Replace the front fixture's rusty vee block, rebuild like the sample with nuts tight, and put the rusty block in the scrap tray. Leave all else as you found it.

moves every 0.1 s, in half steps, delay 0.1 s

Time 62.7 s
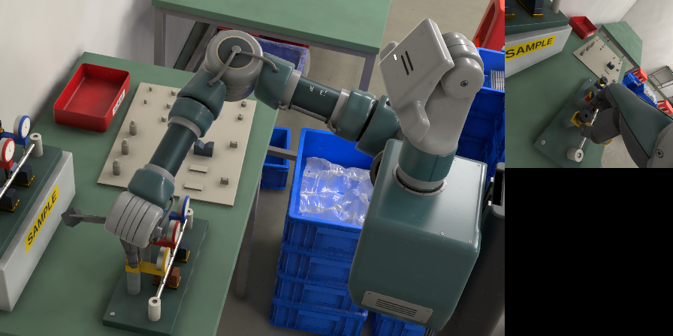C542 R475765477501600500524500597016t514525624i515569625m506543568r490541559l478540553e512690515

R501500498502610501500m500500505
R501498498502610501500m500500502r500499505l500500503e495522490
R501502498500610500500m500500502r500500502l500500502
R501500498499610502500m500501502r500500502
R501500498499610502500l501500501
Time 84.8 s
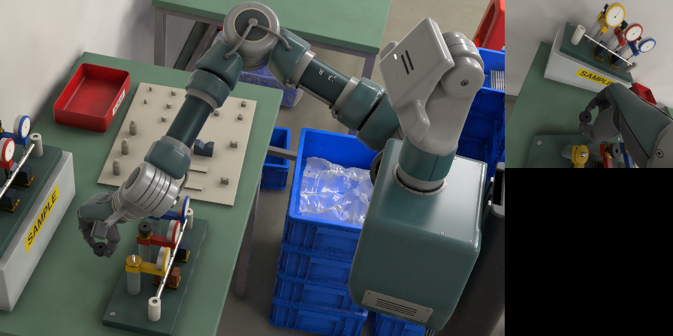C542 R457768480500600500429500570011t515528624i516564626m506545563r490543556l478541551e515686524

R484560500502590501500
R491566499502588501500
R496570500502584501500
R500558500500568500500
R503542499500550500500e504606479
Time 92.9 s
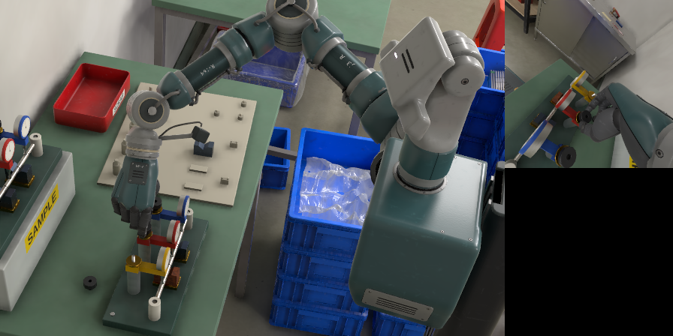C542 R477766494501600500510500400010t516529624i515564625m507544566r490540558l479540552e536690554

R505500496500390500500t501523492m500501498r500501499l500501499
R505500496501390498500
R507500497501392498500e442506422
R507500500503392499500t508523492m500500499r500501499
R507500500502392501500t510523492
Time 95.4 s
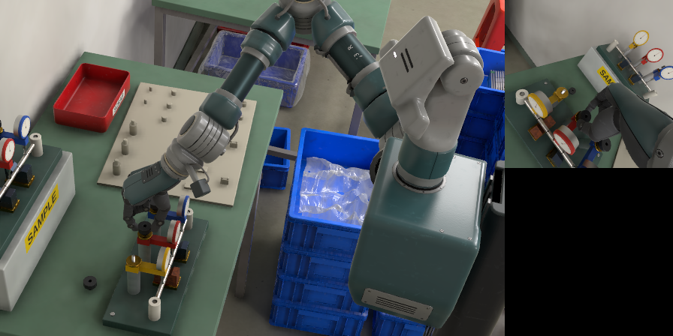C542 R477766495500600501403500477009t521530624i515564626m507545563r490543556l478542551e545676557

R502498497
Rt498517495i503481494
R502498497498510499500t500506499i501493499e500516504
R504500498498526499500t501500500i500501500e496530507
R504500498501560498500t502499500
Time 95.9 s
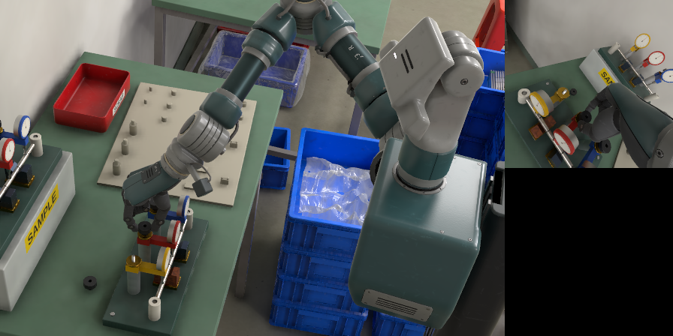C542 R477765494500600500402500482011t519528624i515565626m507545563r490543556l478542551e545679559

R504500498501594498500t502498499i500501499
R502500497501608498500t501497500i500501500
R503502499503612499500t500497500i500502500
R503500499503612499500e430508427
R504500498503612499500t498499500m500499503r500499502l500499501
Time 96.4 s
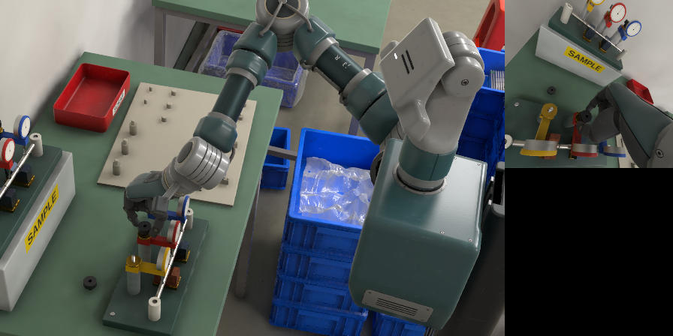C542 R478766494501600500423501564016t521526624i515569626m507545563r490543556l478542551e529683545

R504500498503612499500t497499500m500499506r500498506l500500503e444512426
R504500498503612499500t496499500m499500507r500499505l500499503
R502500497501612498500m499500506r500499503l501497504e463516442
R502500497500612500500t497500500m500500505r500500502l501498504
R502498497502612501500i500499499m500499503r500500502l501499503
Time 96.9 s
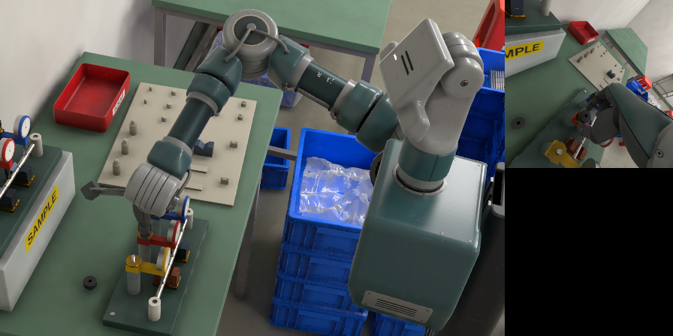C542 R478766494501600500517500599017t516524624i515570626m506543571r490541561l479539556e518687529

R502500497501610498500m500500502r500500502
R502500497501610498500m500501502r500500502l500500502
R502500497500610500500r500500502e498524503
R501500498502610501500r500500502
R501498498502610501500
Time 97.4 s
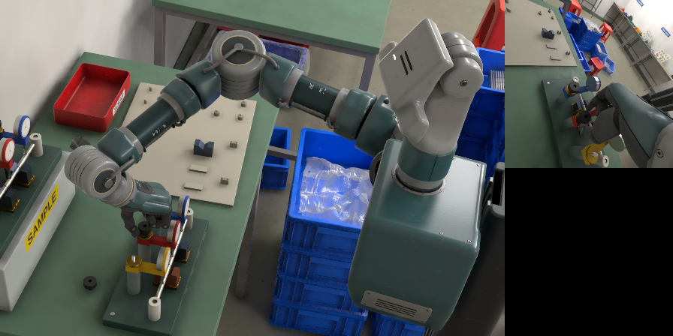C542 R478766494501600500594499535017t515524624i515569625m506544574r490541565l479539559e516695529

R501500498500610500500
R501500498499608502500
R499500497501610503500
R499498497502610501500
R501498498500610500500e558490570
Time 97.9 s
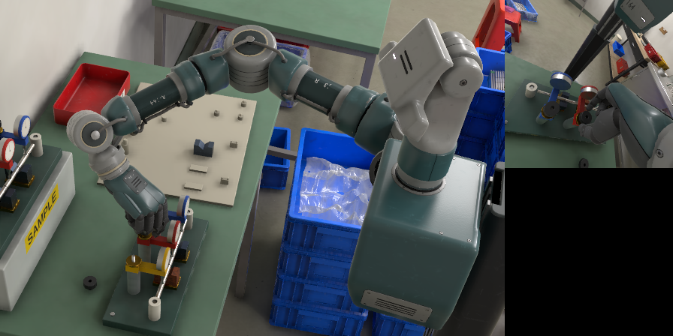C542 R477766494501600501578500437017t515524624i515569625m506544574r490541566l479539559e526698545

R501498498499610502500
R501498498501610503500
R501498498501608503500
R501498498501602503500
R502498497501594503500
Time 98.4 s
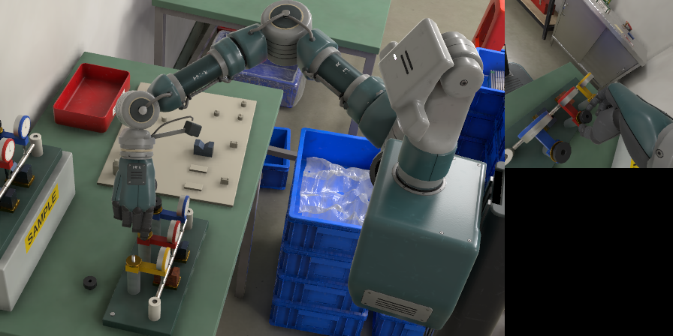C542 R477766494502600501486501401017t515524624i515569625m506544574r490541566l479539559e543691560

R502496497498568503500
R503496495498530503500
hold
hold
R502502497501498498500t500503500i500498500
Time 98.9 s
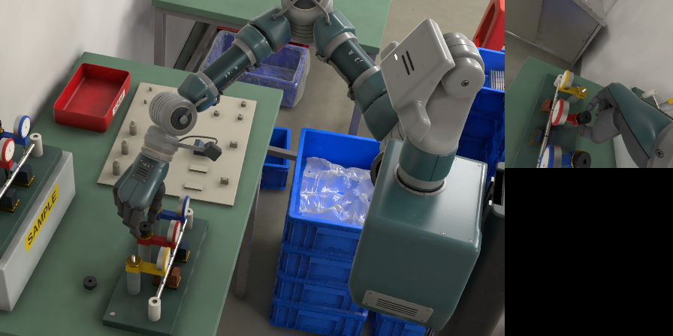C542 R477765494500600500449500414017t515524624i515569625m506544574r490541566l479539559e547683561

R504502498501496498500t500504500i500496500
R502500497502494501500t500504500
R501498498502492501500t500501500i500496500
R501498498500488500500i500499500
R501500498500480500500t501505499i501495499m500500499
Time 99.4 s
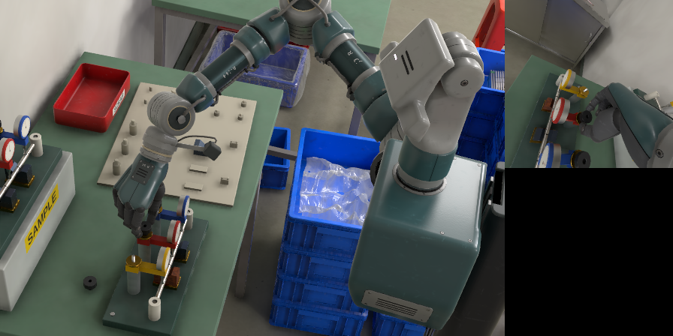C542 R477766494501600501454501411013t515527624i515566625m506544574r490541566l479539559e546685561

R502500497500448500500t501511497i502490497m500500497r500500497l500500498
R502500497501414498500t501512497i502488497l501500497
R502500497501396498500m500500497r500500497
R503500495500390500500t500511497i501487496m500500497r500500497l501501497
R506500494498390499500m500500497
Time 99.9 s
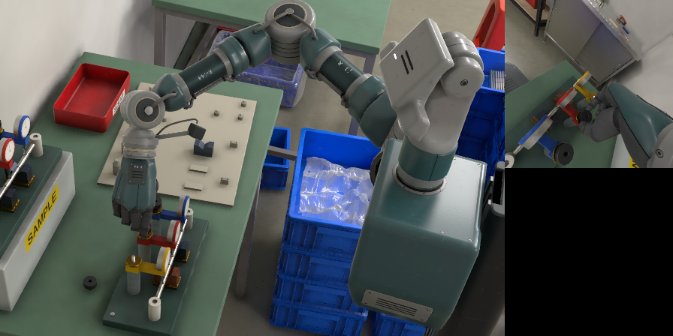C542 R477766494501600501519501402010t516529624i516565625m507544571r491541562l479539556e535697554

R505500496501390498500i502488497m500500497r499500497l500500498e427508423
R505500496501388498500i502489497m500500497r499500497l500500498
R505500496501388498500
R507500497500390500500m500500497r500501498l500501498
R507500497502390501500
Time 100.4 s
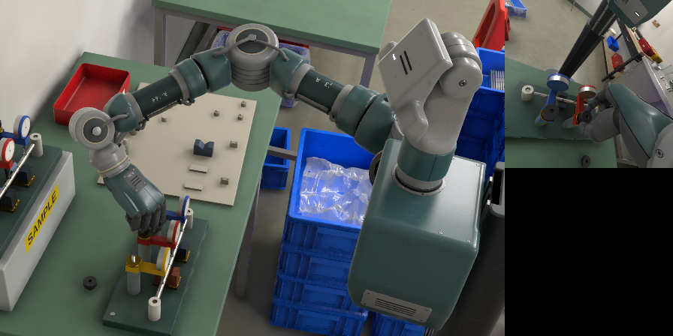C542 R477766494501600499594499466011t516528624i516563625m507544566r490540558l479540553e519698536

R505500499502388501500
R505500499503388499500i501491497m500501498r500501499l500501499
R504500498503388499500e491474473
R504500498502388501500
R504500498502388501500t498514496r500501499
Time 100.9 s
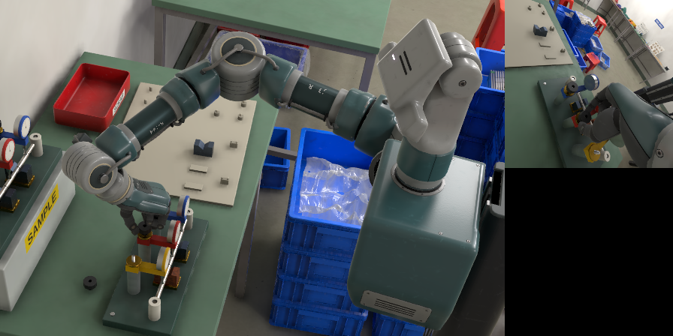C542 R478766494501600500577499563011t517528624i515564625m507545563r490542557l478541551e516693528

R503498499502388501500
R503498499502388501500t497512497i502489497e518462520
R503498499500388500500
R503498499500388500500
R503498499499390502500
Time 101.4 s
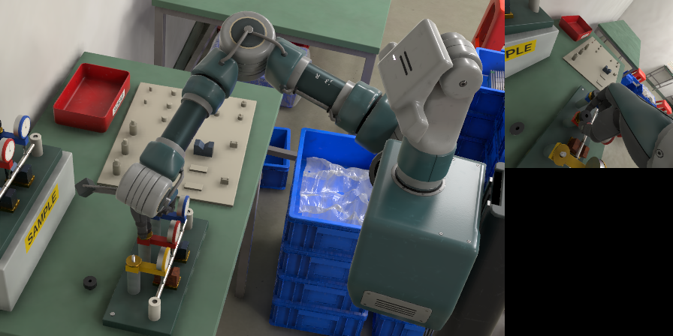C542 R478765494502600500485500599011t517529624i516565625m507545563r490543556l478541551e521684535

R503498499499388502500e551472562
R501500498499388502500
R502498497499388502500
R502498497497388501500
R502498497497392501500e572492563
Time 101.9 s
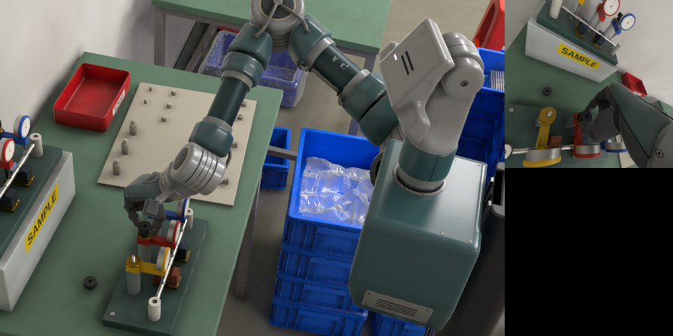C542 R477766494502600501408501538011t515529624i516565625m507545563r490543556l478541551e537680552

R504498498499396502500
R502498497499426502500
R502498497497468501500
hold
hold
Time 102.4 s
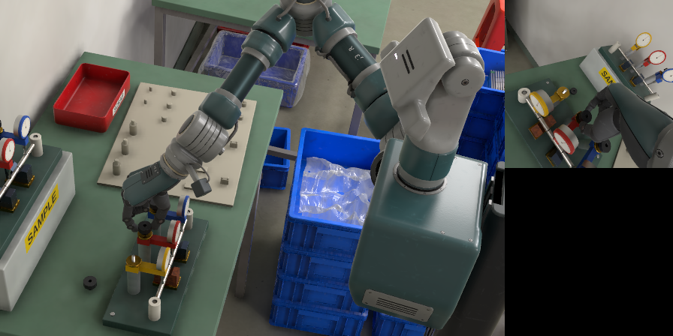C542 R477766494501600501403502477011t515529624i516565625m507545563r490543556l478541551e545678558

R504498498499510502500t499510497e503514507
R504498498499524502500t499505499i500495499e498528508
R504500498500558500500t501500500i500501500
R503500499501592498500t501499500
R502500497503608499500t501498500i500501500
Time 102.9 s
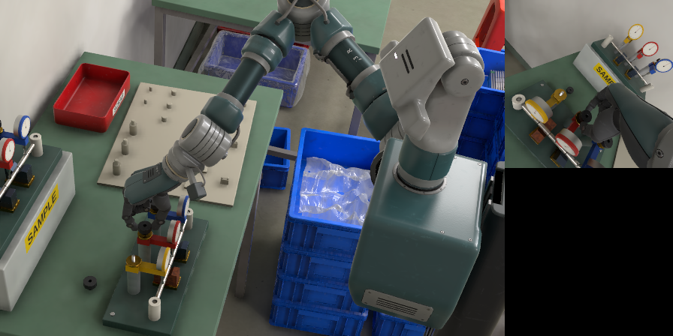C542 R477766495501600500400501508012t514528624i515567625m507545563r490543556l478541551e540683556

R503500495502612501500t501498500i500501500e424506428
R503500495502612501500
R504498498503610499500e436506421
R504500498501610498500t500499500m500499505r500500503l500500503
R503500495501610498500t500498500i500501500m500498507r500499504l500499503e456516438
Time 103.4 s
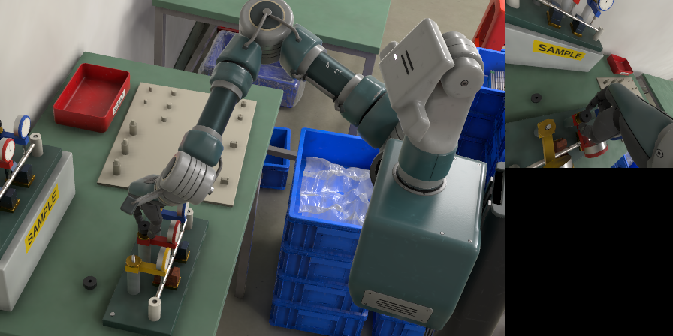C542 R478765495500600500456500590015t515526624i515568625m507545563r490543556l478541551e523685538

R502500497501610498500m500498507r500497505l501497504e463516442
R502498497503610499500m500500506r500498505l501498504
R503500495502610501500r500499505l500500503e478528468
R502500497502610501500m499500502r500501503l500501503e484512472
R501500498500610500500m499500502r500500502l500500502
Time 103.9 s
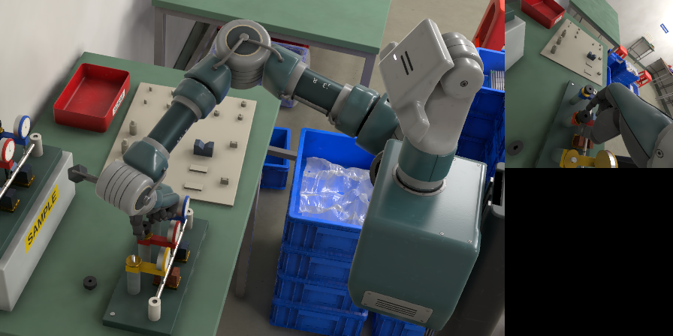C542 R478766494501600501555499583017t515525624i515569625m507543573r490540564l478539557e516690527

R500498496500610500500r500500502
R501500498500610500500e502524515
R501500498502610501500l501500501
R501500498502610501500
R501500498499610502500
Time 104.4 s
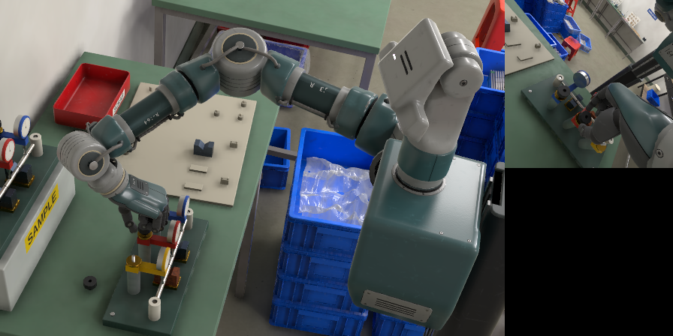C542 R478766493501600501600499494017t515524624i516569625m506543574r490540566l479539559e518695533

R501498498499610502500
R501498498500610500500
R499498497502610501500
R499498497501610503500
R501498498501610503500
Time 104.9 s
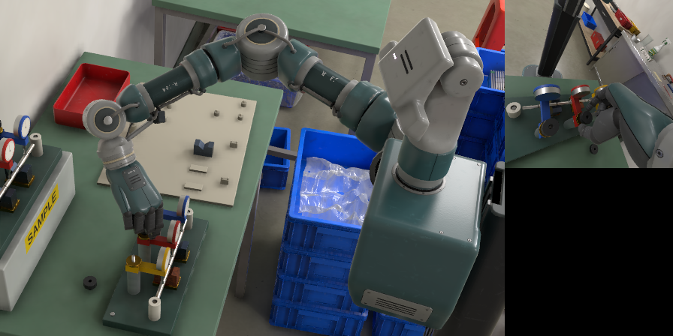C542 R477765494502600501546500411017t515524624i516569625m506543574r490540566l479539560e532695552

R503500499501608503500
R501498498501604503500
R502498497500598504500
R503496495498566503500
R503496495499526502500
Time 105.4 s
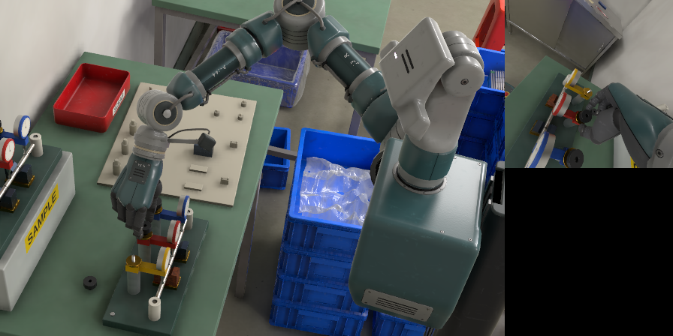C542 R477766494501600500454501411017t515524624i516569625m506543574r490540566l479539560e546682560

hold
R501502498500500500500
R504500498i500499500
R504498498502498501500t500504500i500495500
R504500498
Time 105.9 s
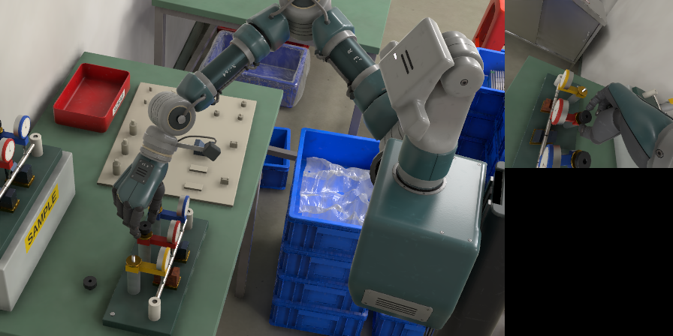C542 R477765494501600500449500414016t515524624i516569626m506543574r490540566l479539560e546681560

R502502497502496501500i500495500
R502500497500492500500t500503501i499500500
R502500497500490500500t500503500i500495499r500500499
R501500498500486500500t500508498i501490497m500500497r500500497l500500498
R501500498500458500500t501512496i502486496
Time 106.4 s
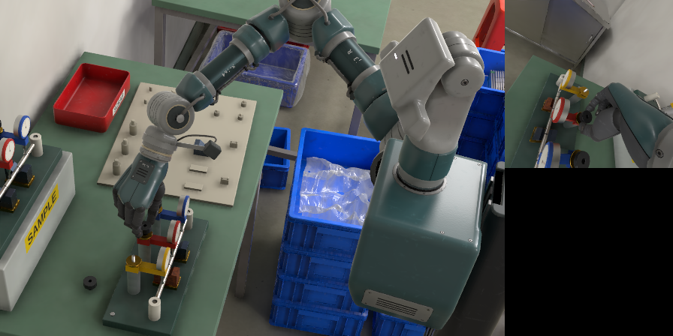C542 R477765494500600500455501411011t515528625i515566626m506543574r490540566l479539560e546684560

R502500497500422500500m500500497r500500497l501500497
R502500497500400500500t500512497i502485496m500500497r500500497
R502500497500392500500m500500497r500500497l501500497
R503500495501390498500m500500497r500500497
R505500496503388499500i502486496m500500497r500500497l500500498
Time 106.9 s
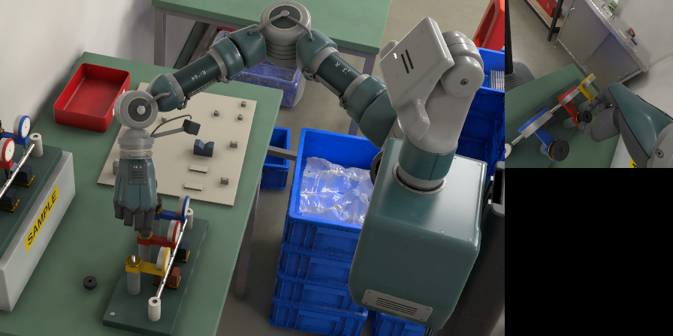C542 R477765494500600500533500405010t516528624i515564626m506544569r491540561l480539555e532696552

R505500496502388501500i502487496m500500497r500500497l500500498e431502421
R504500498503390499500
R504500498503390499500m500500497r499501498l500501498
R504500498503388499500
R504500498503388499500
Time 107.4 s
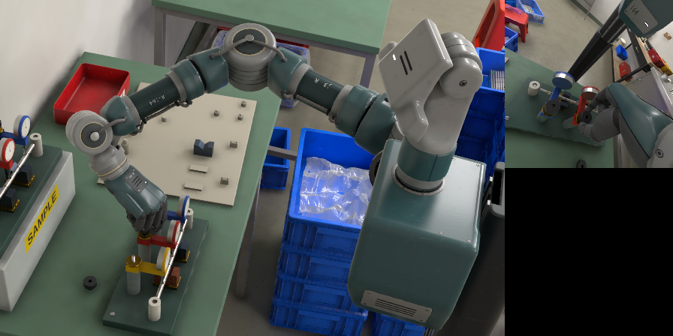C542 R478765494500600499598500480011t516527625i515563625m506544564r490540557l479540552e518696533

R505500499503388499500t499514496m500501499r500501499l500501499
R505500499502388501500
R504500498502388501500e494470480
R504500498502390501500t498514496i502489497r500502499l500501500
R504500498502390501500
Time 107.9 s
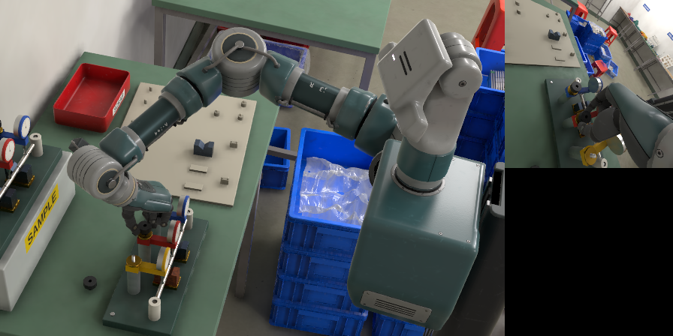C542 R478765494501600500568500574011t517527624i515563625m506545563r490541556l478541551e516690528

R503500499502388501500
R503500499502388501500
R504500498502388501500
R504500498500388500500t497513496i502487496e537466546
R501500498500388500500
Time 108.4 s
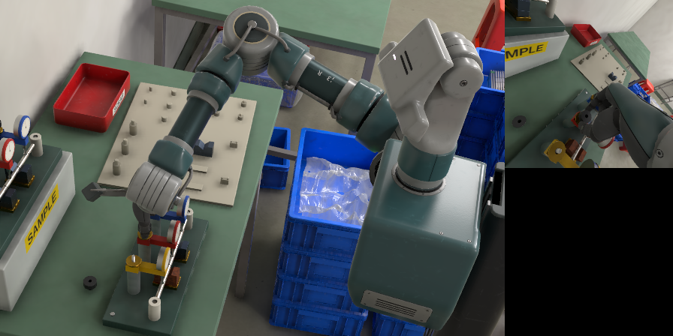C542 R478765494501600501472499596011t517529624i516564626m506545563r490543556l478542551e523681536

R502498497499388502500
R504498498499388502500
R504500498499386502500e573490573
R504500498500386500500
R505498496498388499500
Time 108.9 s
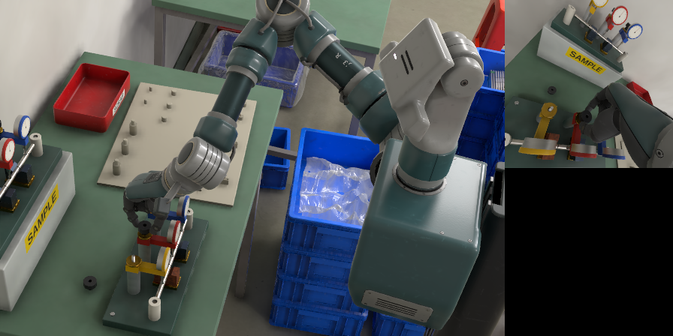C542 R477765494501600501403500525011t515529624i516564626m506545563r490543556l478542551e540678554

R502498497497418501500
R504498498498462503500
hold
hold
R504498498498508499500t499508498i501490497
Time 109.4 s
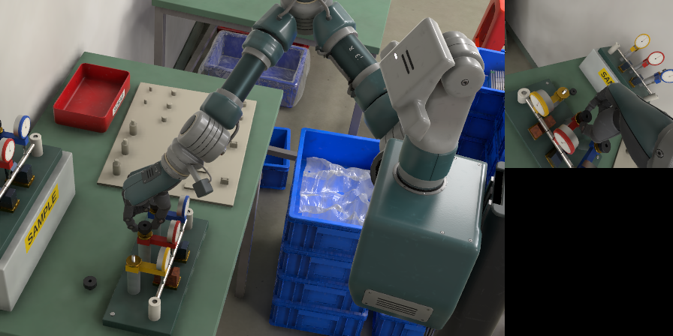C542 R477765494500600501403500478011t515529624i516565626m506545563r490543556l478542551e546677558

R504498498498524499500t500502499i500497499e495522504
R504500498500558500500t500499500i500501500
R505500499500592500500t501499500i500501500
R503500495500608500500t500498500i500501500
R503500495500610500500t500497500i500501500e426504429
